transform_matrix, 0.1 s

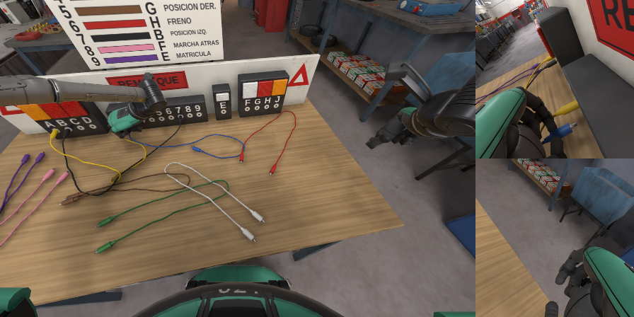R 430 -345 141, 20 16 -97, 64 -77 0, 13, tips 17 27 106, 17 67 107, 6 44 74, -9 40 66, -21 39 59. L 571 384 35, 17 26 -95, 23 -95 -22, 1, tips 19 -34 106, 19 -56 108, 6 -45 62, -10 -43 56, -22 -42 51. Base. Head 0 46. Camera 128 0 453, 61 0 -79, 0 -100 0
right matrix: 0.742 0.640 0.199 0.430 0.620 -0.768 0.161 -0.345 0.256 0.004 -0.967 0.141; gripper: 0.013; thumb: 0.017 0.027 0.106; index: 0.017 0.067 0.107; middle: 0.006 0.044 0.074; ring: -0.009 0.040 0.066; little: -0.021 0.039 0.059
left matrix: 0.959 0.228 0.166 0.571 0.180 -0.948 0.261 0.384 0.217 -0.221 -0.951 0.035; gripper: 0.001; thumb: 0.019 -0.034 0.106; index: 0.019 -0.056 0.108; middle: 0.006 -0.045 0.062; ring: -0.010 -0.043 0.056; little: -0.022 -0.042 0.051
base: 0.000 0.000 0.000
head: 0.000 0.799

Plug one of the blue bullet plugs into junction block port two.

right matrix: 0.742 0.641 0.199 0.430 0.620 -0.768 0.161 -0.345 0.256 0.004 -0.967 0.141; index: 0.018 0.067 0.107; ring: -0.010 0.040 0.066
left matrix: 0.959 0.231 0.162 0.579 0.185 -0.948 0.258 0.385 0.213 -0.217 -0.953 0.033; gripper: 0.000; thumb: 0.020 -0.048 0.099; index: 0.021 -0.043 0.099; little: -0.022 -0.041 0.051
